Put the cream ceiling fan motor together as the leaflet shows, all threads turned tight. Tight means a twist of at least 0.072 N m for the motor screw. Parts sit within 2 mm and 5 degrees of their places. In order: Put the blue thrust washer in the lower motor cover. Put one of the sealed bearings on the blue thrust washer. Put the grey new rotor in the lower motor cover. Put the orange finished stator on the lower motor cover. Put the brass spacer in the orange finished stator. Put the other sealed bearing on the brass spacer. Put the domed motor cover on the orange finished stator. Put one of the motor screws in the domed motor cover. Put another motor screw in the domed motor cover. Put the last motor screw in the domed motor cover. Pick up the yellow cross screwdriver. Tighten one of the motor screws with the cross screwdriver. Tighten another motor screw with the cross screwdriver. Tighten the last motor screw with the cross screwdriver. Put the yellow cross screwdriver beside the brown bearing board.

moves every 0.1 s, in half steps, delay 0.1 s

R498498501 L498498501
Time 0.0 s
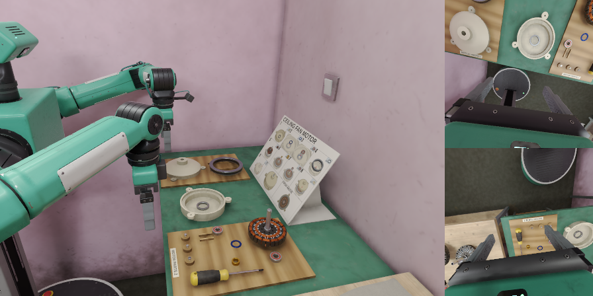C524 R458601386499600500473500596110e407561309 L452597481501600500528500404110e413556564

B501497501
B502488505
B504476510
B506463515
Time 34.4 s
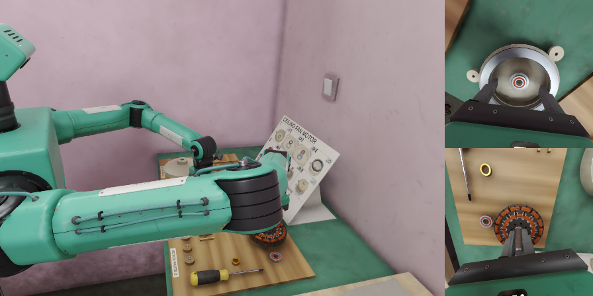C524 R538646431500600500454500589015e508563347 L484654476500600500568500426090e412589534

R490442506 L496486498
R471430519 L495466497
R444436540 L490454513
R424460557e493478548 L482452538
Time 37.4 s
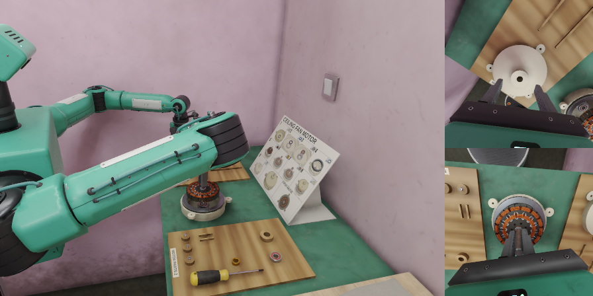C524 R484636474500600500454500589015e497554385 L455635545500600500568500426070e363580554

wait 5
R499494497
R499498497
R499502497
R499500497
R499500497
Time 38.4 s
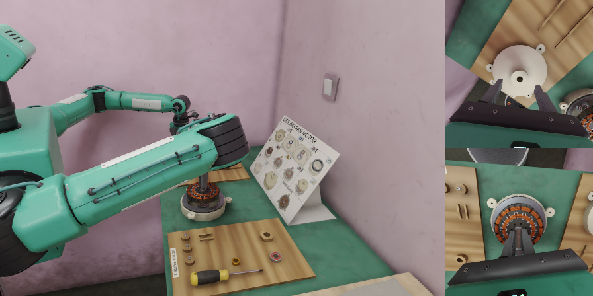C524 R484638474500600500454500589015e497555386 L455635545500600500568500426070e363580554

R499500497
R500500496
R500500496
R497502496
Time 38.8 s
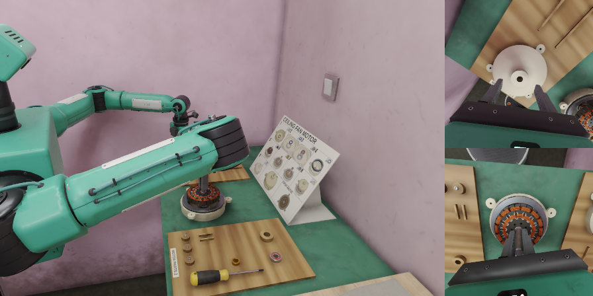C524 R485640474500600500454500589015e497556386 L455635545500600500568500426070e363580554

R497502496
R499502497
R499500497
R497502496
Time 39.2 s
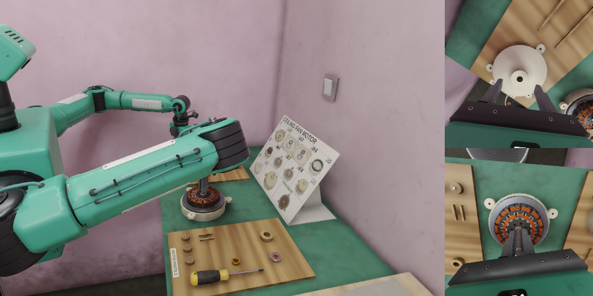C524 R485643474500600500454500589015e497558386 L455635545500600500568500426070e363580554

R497500496
R499500497e498506508
R499500497e498506508
Re499506506
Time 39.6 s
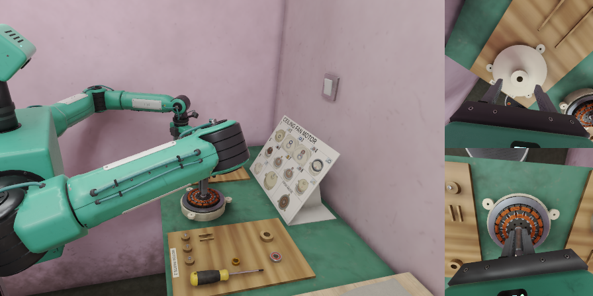C524 R485645474500600500454500589015e497559387 L455635545500600500568500426070e363580554

hold
hold
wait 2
R498500495
R498508495e498508508
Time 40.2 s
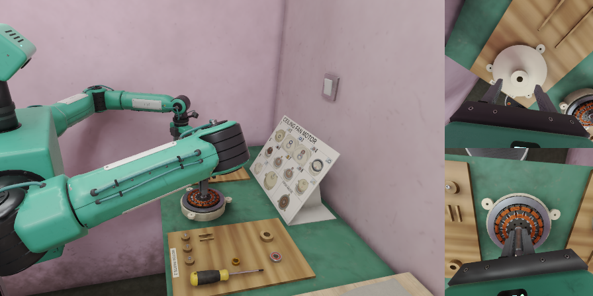C524 R485646474500600500454500589015e497559387 L455635545500600500568500426070e363580554

R497514496e498512508
R497516496e499518511
R497526496e501522507
R497534496e501524507
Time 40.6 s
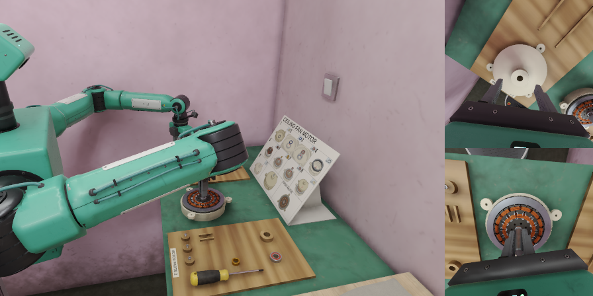C524 R485647474501600500454500589015e497560388 L455635545500600500568500426070e363579554

R497536496e501524507
R497534496e503524504
R498524495e503518504
R498514495e502510501
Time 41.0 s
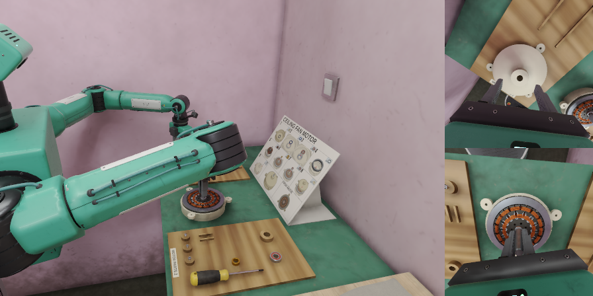C524 R485647474501600500454500589015e497560388 L455635545500600500568500426070e364580554

R498508495e502508501
R498504495e502508501
Re500510504
R497502496
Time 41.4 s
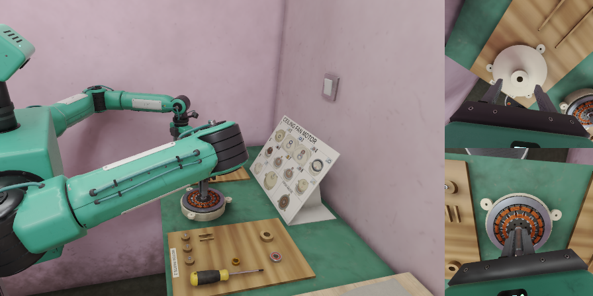C524 R485647474501600500454500589015e497560387 L455635545500600500568500426070e363580554

hold
hold
R499490497500500500500
hold
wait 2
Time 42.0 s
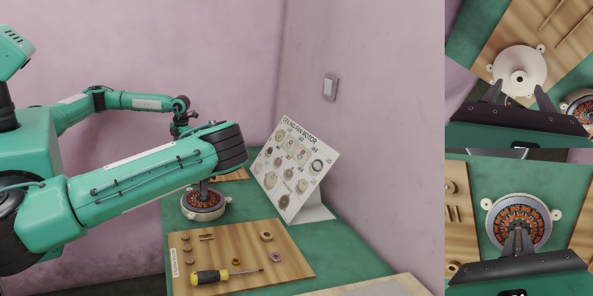C524 R485647474500600500454501589015e497560387 L456635545500600500568500426070e363580554

R497490496
hold
hold
hold
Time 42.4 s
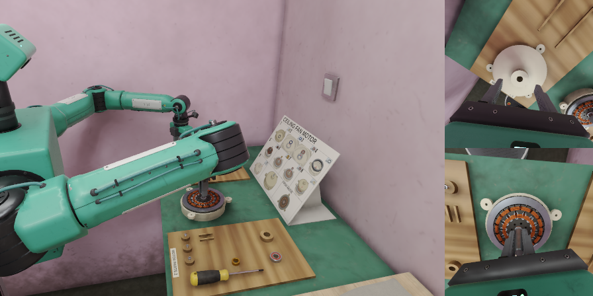C524 R485647474501600500454500589015e497559387 L456635545500600500568500426070e363580554

R497498496500500500517
R497504496
R498512495499500502500
hold
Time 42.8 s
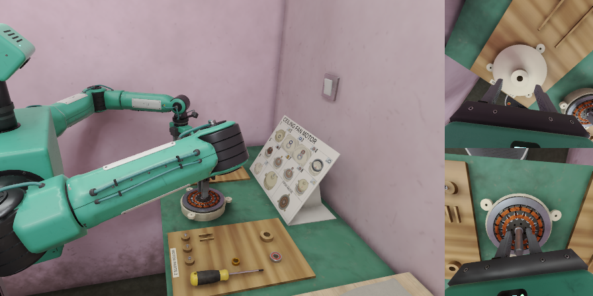C524 R484648474501600500454500589032e497560387 L455635545500600500568500426070e363580554

hold
hold
R499492497
R499468497
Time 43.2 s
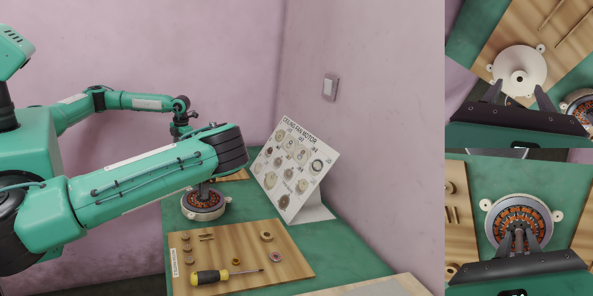C524 R484648474500600500454500589032e497561387 L455635545500600500568500426070e363580554

R499444497
R498422495
R501416489
R510434469
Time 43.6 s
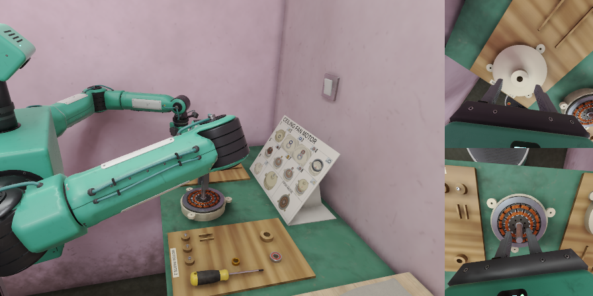C524 R485634474500600500455500589032e497553384 L455635545500600500568500426070e363580554

R522464444500500500506e513474449
R534490419
R538506401
R540514395
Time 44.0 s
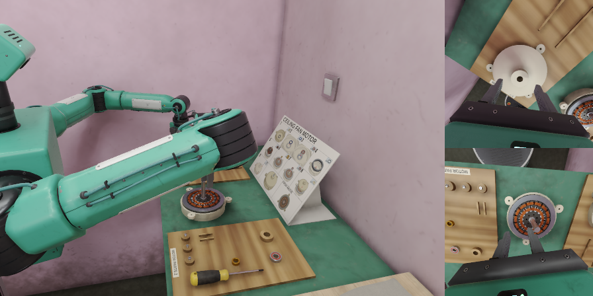C524 R490630459500600500455500589038e501550369 L455635545500600500568500426070e363580554

R541516393e521502404
R540514395
R540514395
R541514393
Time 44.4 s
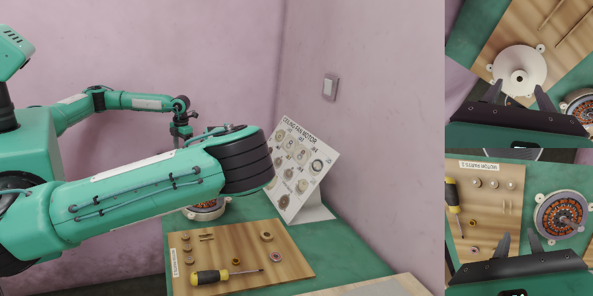C524 R499634437500600500455500589038e505550348 L455635545500600500568500426070e363580554

R541516393e502512402
R541516393e496510405
R540518397e492514408
R537532407e493526417
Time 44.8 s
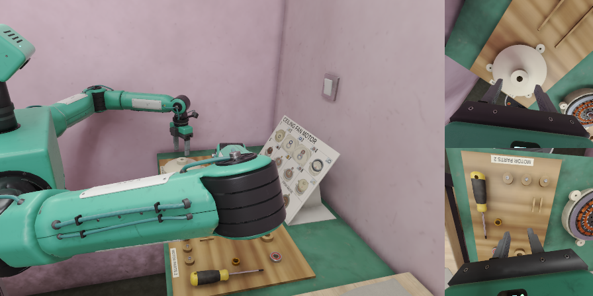C524 R507637415500600500455500589038e504553327 L455635545500600500568500426070e363580554

R529550423e496534438
R518556453e501530470
R508550479
R501530494
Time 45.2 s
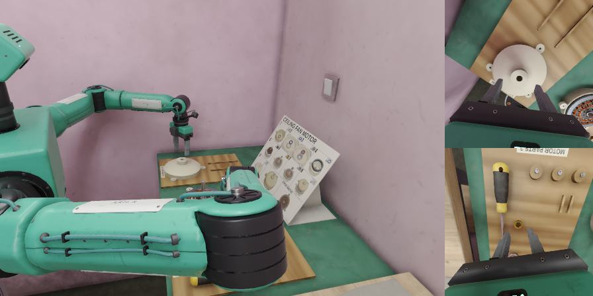C524 R512648405499600500454500589038e504559318 L456635545500600500568500426070e363580554

R499512497
R499500497501500498500
hold
R498498499
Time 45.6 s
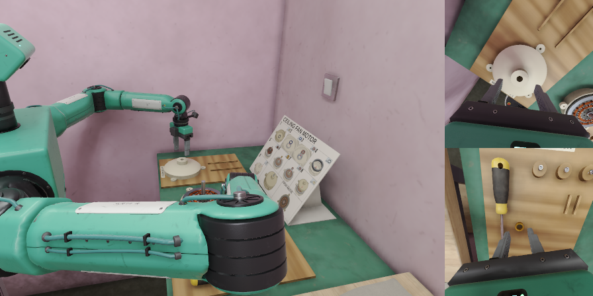C524 R512650404500600500454500589038e504560318 L455635545500600500568500426070e363580554

hold
hold
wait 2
R498500499
hold
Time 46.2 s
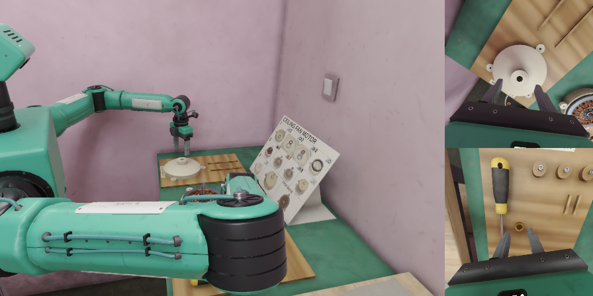C524 R512650404500600500454500589038e504560318 L455635545500600500568500426070e363580554

hold
R498502499
R496518500
R494536499
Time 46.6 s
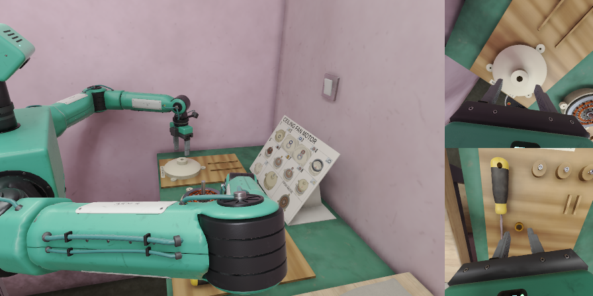C524 R512651405500600500454500589038e504560319 L455635545500600500568500426070e363580554

R495540497
R497534496
R498518499
R498506499
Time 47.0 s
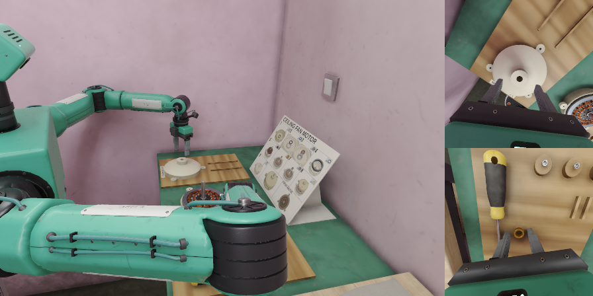C524 R511658404500600500454500589038e505564320 L455635545500600500568500426070e363580554

hold
R499498497500500500475
hold
hold
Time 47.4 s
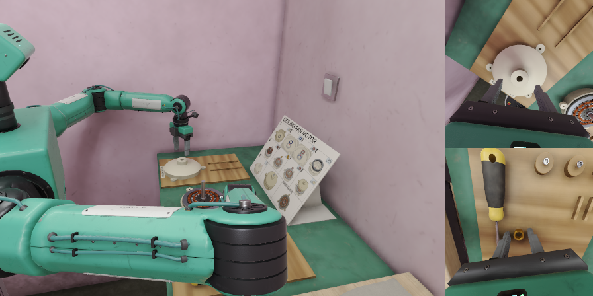C524 R511659405500600500454500589024e505564320 L455635545500600500568500426070e363580554

hold
hold
hold
R492470512
R486444531e500468529
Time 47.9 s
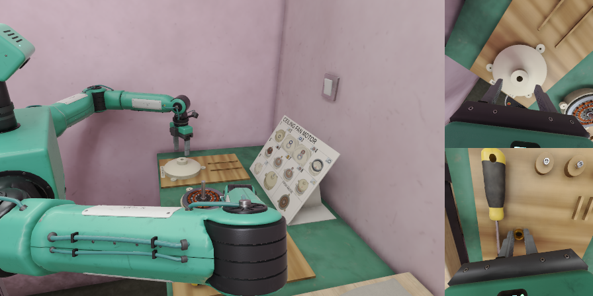C524 R511657405500600500454500589022e505563321 L456635545500600500568500426070e363580554

R474440561
R465452583
R462460595
R461462597
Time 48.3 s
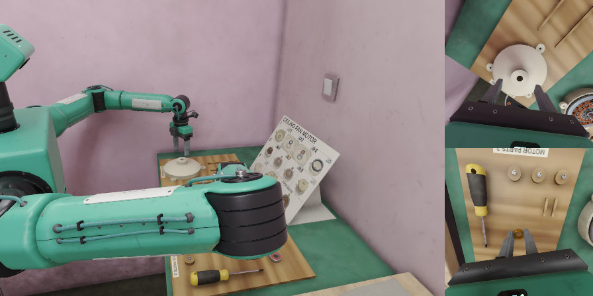C524 R505646421500600500454500589022e506557335 L455635545500600500568500426070e363580554

R460462594e499484597
R460462594e493482599
R459460596e490486597
R460462594e486492595
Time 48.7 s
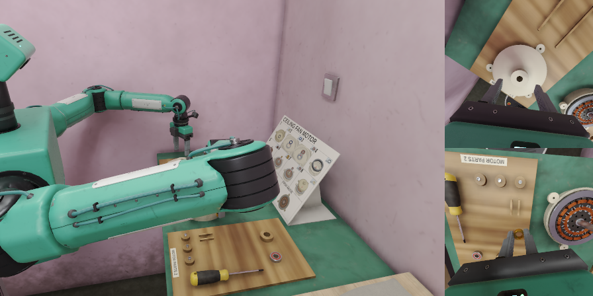C524 R497639442500600499455501589022e505553354 L455635545500600500568500426070e363580554

R460462594e482490591
R460462594e477492591
R461462592e474494589
R463464589e471498586
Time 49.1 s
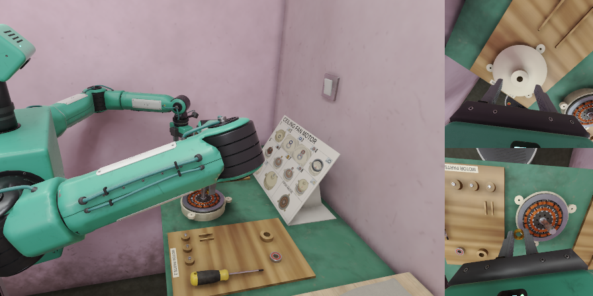C524 R489631462500600500455500589022e501551373 L455635545500600500568500426070e363580554

R470470572e473500571
R477478553502500501500e479502554
R487486527
hold
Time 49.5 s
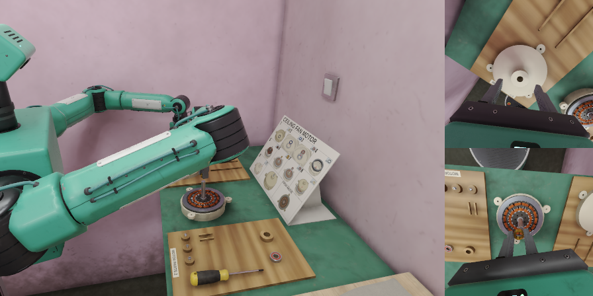C524 R485627475500600500455500589022e496550384 L455635545500600500568500426070e363580554

hold
hold
hold
hold
hold
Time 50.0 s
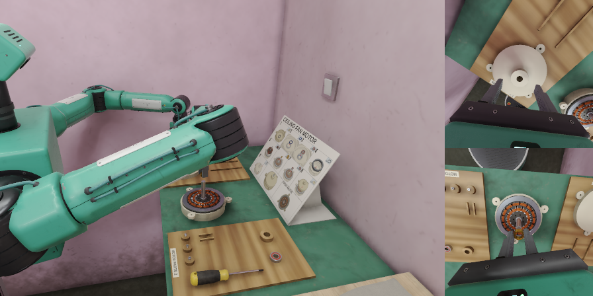C524 R485627474500600500455500589022e496550384 L455635545500600500568500426070e363580554

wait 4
R499512497
R501524498
R499526497
R499518497
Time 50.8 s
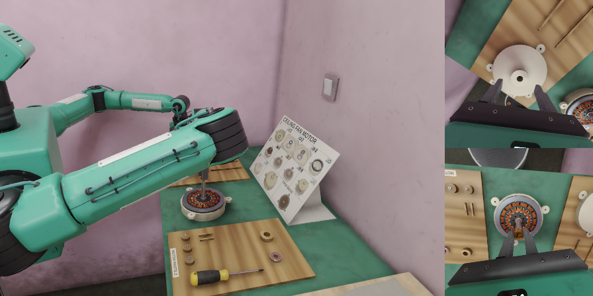C524 R485630475500600500455500589022e497552385 L455635545500600500568500426070e363580554

R499516497
R499514497
R499508497
hold
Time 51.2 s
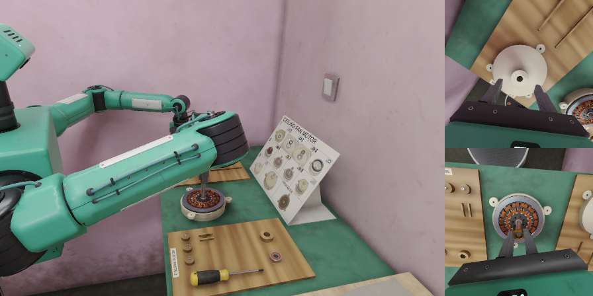C524 R485634475500600500455500589022e497554385 L455635545500600500568500426070e363580554

hold
hold
hold
R500498496
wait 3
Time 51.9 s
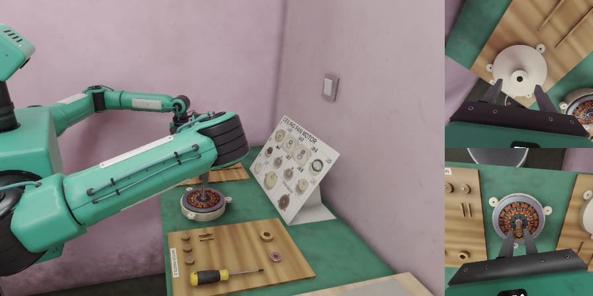C524 R485634474500600500455500589022e497554385 L455635545500600500568500426070e363580554

R499520497
R499544497
R499556497 L499498497
R501552498
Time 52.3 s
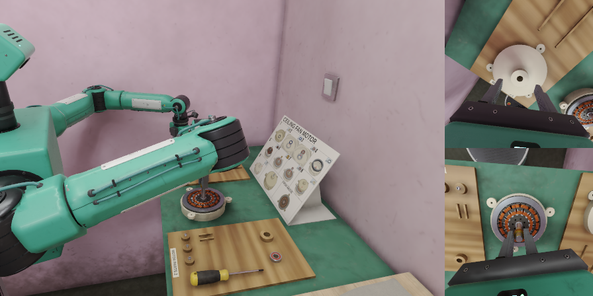C524 R485641474500600500454500589022e498558386 L455635545500600500568500426070e363580554

R499540497
R500528496e498512508
R501520498e498512508
R501516498e498512508
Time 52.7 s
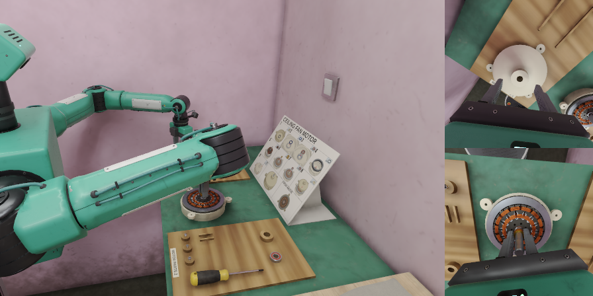C524 R485648474500600500454500589022e498561387 L455635545500600500568500426070e363580554

R501510498
hold
hold
R499500497500500500511
hold
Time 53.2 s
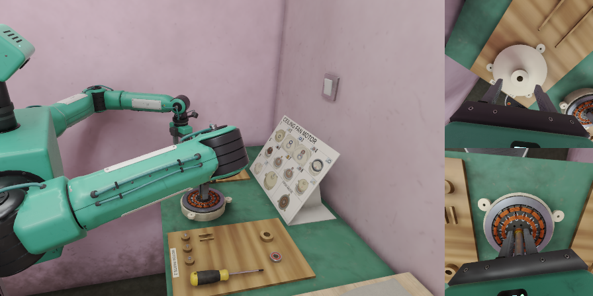C524 R485650474500600500454500589022e498562388 L455635545500600500568500426070e363580554

hold
R499498497
hold
hold
R499482497
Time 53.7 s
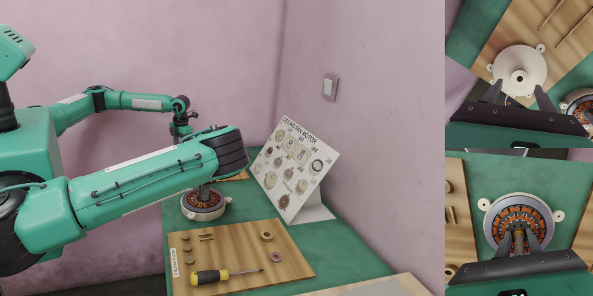C524 R485650474500600500454500589033e498562388 L455635545500600500568500426070e363580554

R499456497
R499426497
R500408496
R509414485
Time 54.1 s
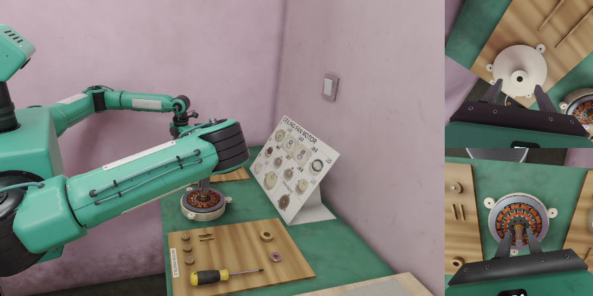C524 R485637474500600500455500589033e497556385 L455635545500600500568500426070e363580554

R525442465
R544472443500500500517e518486449
R564494426e523494431
R573506415e527504420
